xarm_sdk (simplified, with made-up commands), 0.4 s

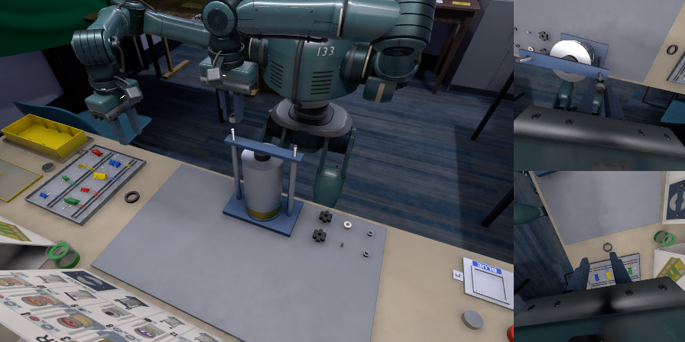R 473 -312 247, 1 1 -100, 100 0 1, 38. L 379 -73 305, 0 1 -100, 1 -100 -1, 19. Base. Camera 859 208 672, -64 -30 -70, -41 91 -2
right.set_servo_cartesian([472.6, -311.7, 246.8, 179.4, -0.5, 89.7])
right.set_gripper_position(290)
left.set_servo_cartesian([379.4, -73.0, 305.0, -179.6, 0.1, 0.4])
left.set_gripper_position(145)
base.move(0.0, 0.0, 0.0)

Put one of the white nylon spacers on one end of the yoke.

right.set_servo_cartesian([472.5, -311.8, 246.6, 179.4, -0.5, 89.7])
left.set_servo_cartesian([383.9, -72.6, 298.9, -179.6, 0.1, 0.4])
left.set_gripper_position(3)
